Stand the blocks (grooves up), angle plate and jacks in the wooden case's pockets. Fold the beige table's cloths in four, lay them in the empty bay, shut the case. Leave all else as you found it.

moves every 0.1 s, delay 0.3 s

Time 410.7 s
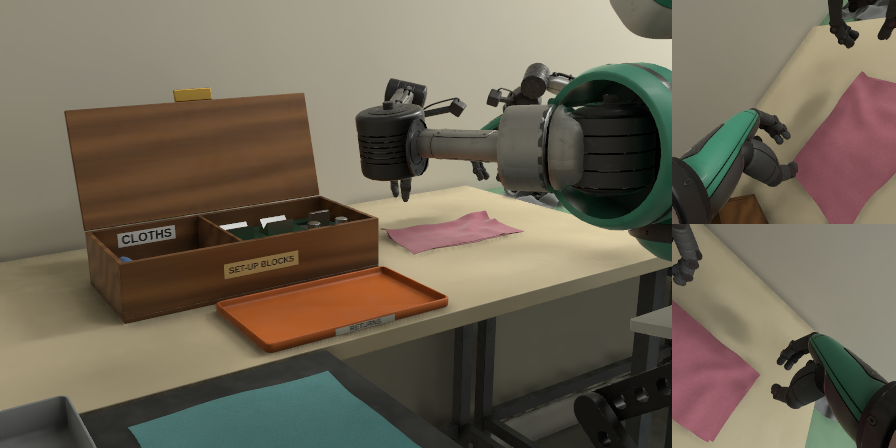C516 R583583645504600495439506579030t515525624i524570626m506569625r490540566l479539559e674551599 L535586615501600494510494401041t515481624i524425625m506425625r490460566l478461559e520542510

R520496495500497500500 L510500499501513500500
R519497495500497500500 L509501499501513500500
R519497495500497500500 L509499499501513500500
R519497494501497501500 L509500499501513499500
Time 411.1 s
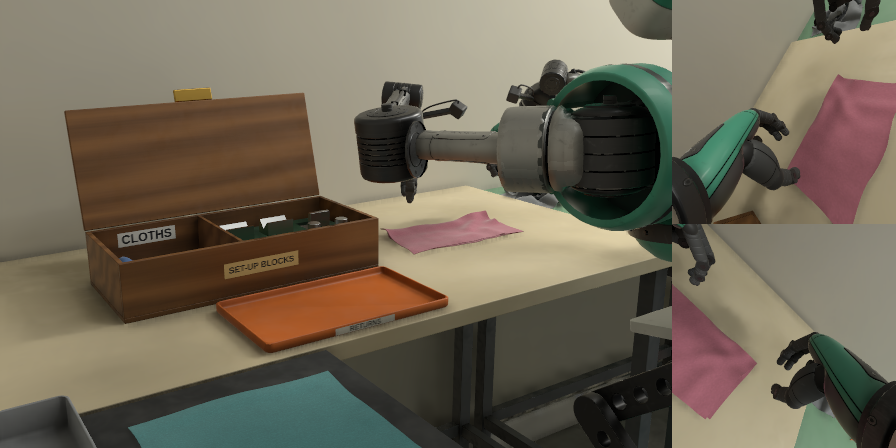C516 R591581643503600496436505577030t515525624i524570626m506569625r490540566l479539559e683551599 L538586615501600495491495400053t515487624i524419625m506419625r490460566l478461559e520543510

R519496494500496501500 L509500499501513499500
R519496495500496500500 L509500499501513499500
R519497495500497500500 L509500499501514500500
R519497495500497500500 L509501499501514500500
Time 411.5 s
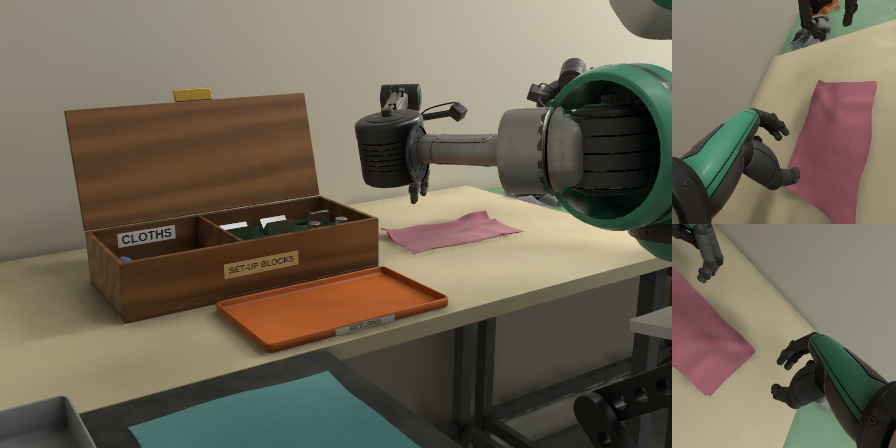C516 R598580641502600497433503574030t515525624i524570626m506569625r490540566l479539559e691551598 L541586615500600497473497404053t515487624i524419625m506419625r490460566l478461559e520545510

R519497495500497501500 L509500499501513500500
R519496495501497501500 L509500498501513499500
R519497495501497500500 L509500499501513499500
R519496495500497500500 L509500499501513500500
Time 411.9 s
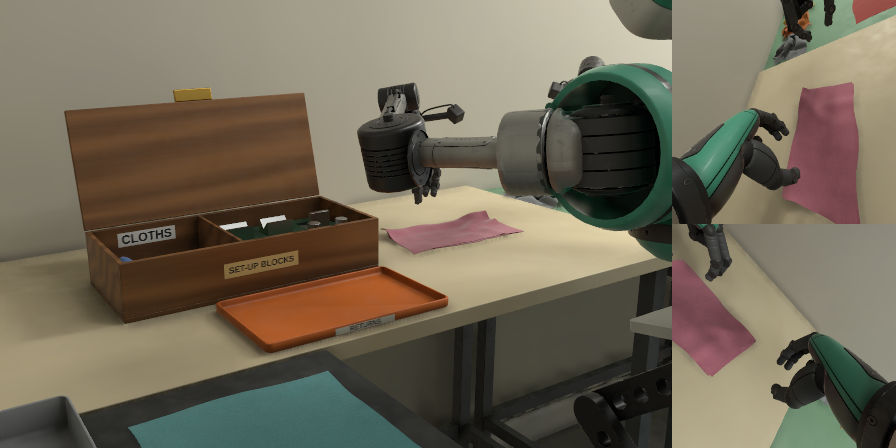C516 R606579639502600498430503571030t515525624i524570626m506569625r490540566l479539559e699550595 L545586614500600498455498411053t515487624i524419625m506419625r490460566l478461559e521546512

R519497495500497500500 L509500499501513500500e505499505
R519497494500497501500 L509500499501513500500
R519497494500497501500 L509500499501513499500
R519497495500497500500 L509501498501513499500
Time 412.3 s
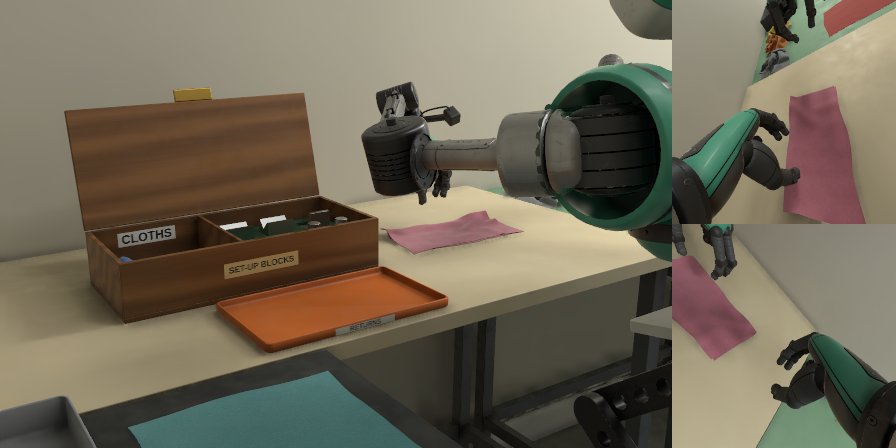C516 R613577638501600499427501568030t515525624i524570626m506569625r490540566l479539559e707549592 L549586614500600499440500420053t515487624i524419625m506419625r490460566l478461559e523548514

R519496495500497500500 L508500499501513500500
R516497496500497500500 L507500499501511500500
R513497496500497501500 L506500499500509500500
R508498497 L504500499500506500500
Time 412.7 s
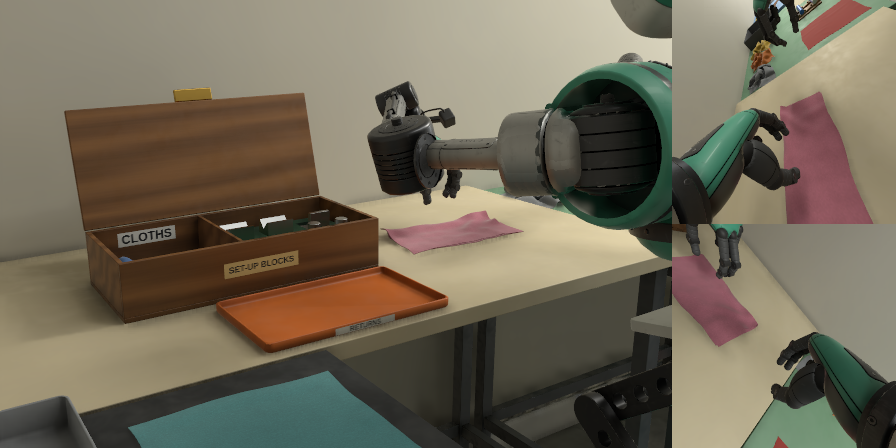C516 R621576636500600500424500565030t515525624i524570626m506569625r490540566l479539559e715547588 L552587613501600501426501433053t515487624i524419625m506419625r490460566l478461559e525548516

R506499499 L503500500
L501500500500501500500
hold
R500499499
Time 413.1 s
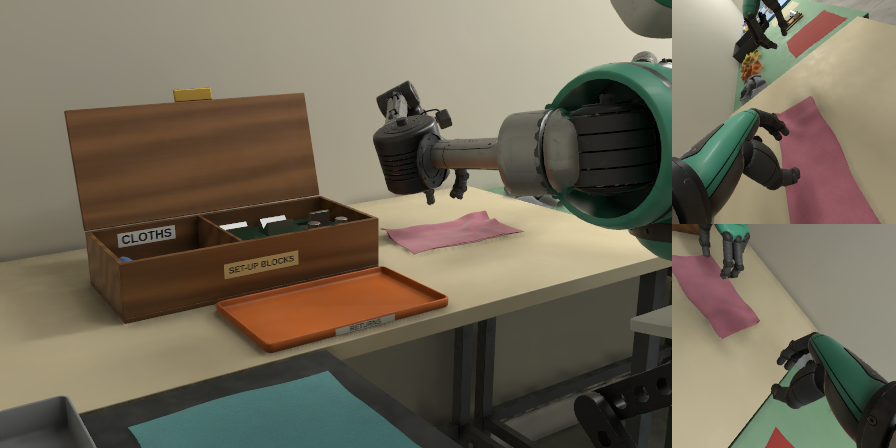C516 R626575634499600500422500562030t515525624i524570626m506569625r490540566l479539559e720545584 L554587613501600501419501441053t515487624i524419625m506419625r490460566l478461559e528549519

hold
hold
hold
L501501500500501500500
L502503500
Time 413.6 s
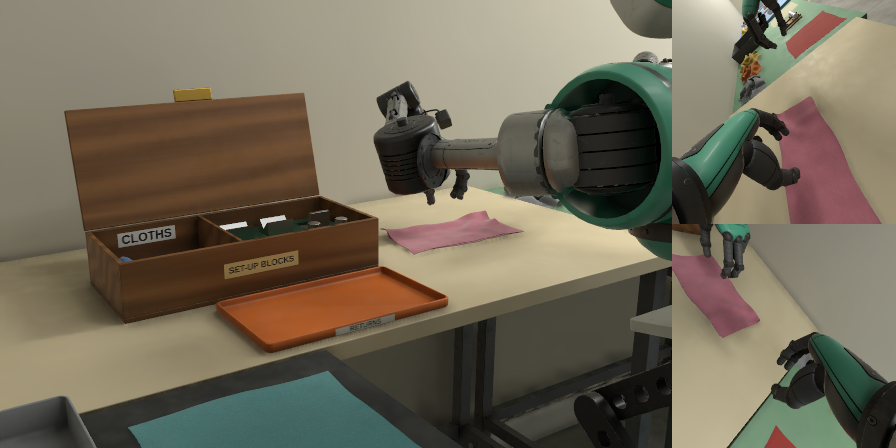C516 R626575634499600500422500562030t515525624i524570626m506569625r490540566l479539559e721545584 L555587613501600501419501442053t515487624i524419625m506419625r490460566l478461559e528549519

R500500500 L504507500500503500500
L506510500500504500500
L508515501500506500500
L509519501500506500500
L508521501501505500500
